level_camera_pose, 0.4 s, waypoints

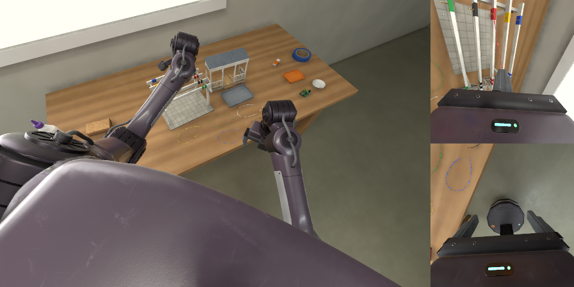R 165 573 286, 0 100 0, 90 0 -44, 110. L -142 506 627, -25 83 49, -43 -55 71, 0. Camera 1538, 0 88 48, 100 0 0
R541643321500600500590500456110 L465627407475583549457445571000

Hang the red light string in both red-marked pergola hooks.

L474630408475585546456448573000
